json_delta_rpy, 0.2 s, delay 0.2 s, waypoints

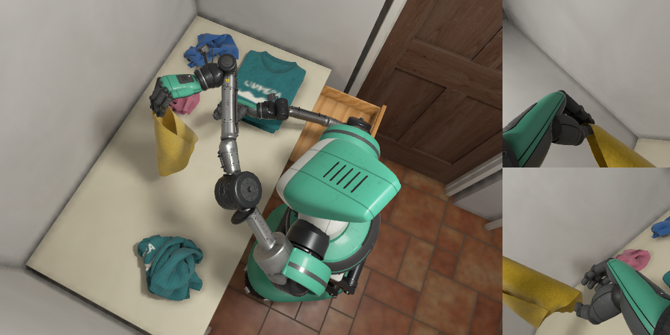R 497 -162 1029, 42 90 -13, 91 -42 -1, 33, tips 15 23 125, 21 71 126, 4 72 125, -13 73 121, -27 75 110. L 582 9 1315, 35 65 -68, -54 -45 -71, 0, tips 15 -42 124, 22 -52 126, 5 -45 124, -13 -47 121, -28 -49 109. Base. Camera 136 351 2187, 15 -32 -93, -89 -45 2

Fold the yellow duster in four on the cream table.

{"right": {"position": {"x": 3.7, "y": 31.9, "z": 11.3}, "rotation": {"roll": 2.6, "pitch": -1.1, "yaw": 7.0}, "grip": 0.31, "thumb": {"thumb_x": 0.0, "thumb_y": 1.4, "thumb_z": 0.0}, "index": {"index_x": 0.0, "index_y": -1.6, "index_z": 0.0}, "middle": {"middle_x": 0.0, "middle_y": -2.7, "middle_z": 0.0}, "ring": {"ring_x": 0.0, "ring_y": -2.3, "ring_z": 0.0}, "little": {"little_x": 0.0, "little_y": -3.2, "little_z": 0.0}}, "left": {"thumb": {"thumb_x": 5.3, "thumb_y": -36.7, "thumb_z": -21.0}, "index": {"index_x": -3.1, "index_y": 24.6, "index_z": -12.5}, "middle": {"middle_x": 0.0, "middle_y": 8.8, "middle_z": -4.5}, "ring": {"ring_x": 0.1, "ring_y": -0.3, "ring_z": 0.4}, "little": {"little_x": 0.5, "little_y": 0.0, "little_z": -0.1}}, "base": {"forward": -0.1, "left": 0.0, "turn_left": 0.0}}
